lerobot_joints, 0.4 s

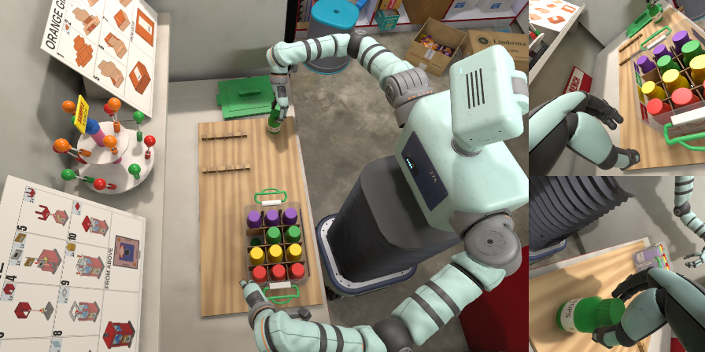R joints -2 71 13 103 137 -95 -64, 380 -420 109, 29 1 -96, -6 100 0, 46, tips 13 10 105, 17 69 105, 4 69 106. L joints 67 37 -18 68 114 -112 -7, 608 183 210, 0 0 -100, -31 95 0, 40, tips 12 -13 105, 18 -65 106, 3 -66 105. Torso joints 237. Base. Camera 624 282 1109, -13 -42 -90, -97 26 1
{"right_j1.pos": -2.3, "right_j2.pos": 71.3, "right_j3.pos": 13.2, "right_j4.pos": 103.2, "right_j5.pos": 137.4, "right_j6.pos": -94.8, "right_j7.pos": -64.4, "right_grip.pos": 57, "right_thumb_x.pos": 12.9, "right_thumb_y.pos": 10.2, "right_thumb_z.pos": 104.7, "right_index_x.pos": 17.4, "right_index_y.pos": 69.1, "right_index_z.pos": 105.3, "right_middle_x.pos": 3.8, "right_middle_y.pos": 68.5, "right_middle_z.pos": 105.6, "left_j1.pos": 67.2, "left_j2.pos": 37.4, "left_j3.pos": -17.6, "left_j4.pos": 67.9, "left_j5.pos": 113.8, "left_j6.pos": -112.2, "left_j7.pos": -6.7, "left_grip.pos": 49, "left_thumb_x.pos": 12.4, "left_thumb_y.pos": -13.0, "left_thumb_z.pos": 104.7, "left_index_x.pos": 17.8, "left_index_y.pos": -65.1, "left_index_z.pos": 105.6, "left_middle_x.pos": 3.5, "left_middle_y.pos": -65.8, "left_middle_z.pos": 105.4, "t1.pos": 236.8, "forward.pos": 0.0, "left.pos": 0.0, "turn_left.pos": 0.0}

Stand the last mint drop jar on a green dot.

{"right_j1.pos": -2.4, "right_j2.pos": 71.0, "right_j3.pos": 13.1, "right_j4.pos": 103.2, "right_j5.pos": 136.9, "right_j6.pos": -94.7, "right_j7.pos": -64.6, "right_grip.pos": 55, "right_thumb_x.pos": 13.0, "right_thumb_y.pos": 12.9, "right_thumb_z.pos": 104.7, "right_index_x.pos": 17.3, "right_index_y.pos": 66.8, "right_index_z.pos": 105.3, "right_middle_x.pos": 3.8, "right_middle_y.pos": 66.2, "right_middle_z.pos": 105.6, "left_j1.pos": 67.2, "left_j2.pos": 37.4, "left_j3.pos": -17.6, "left_j4.pos": 67.9, "left_j5.pos": 113.8, "left_j6.pos": -112.2, "left_j7.pos": -6.7, "left_grip.pos": 50, "left_thumb_x.pos": 12.6, "left_thumb_y.pos": -12.3, "left_thumb_z.pos": 104.7, "left_index_x.pos": 17.9, "left_index_y.pos": -64.8, "left_index_z.pos": 105.6, "left_middle_x.pos": 3.6, "left_middle_y.pos": -66.1, "left_middle_z.pos": 105.3, "t1.pos": 236.8, "forward.pos": 0.0, "left.pos": 0.0, "turn_left.pos": 0.0}
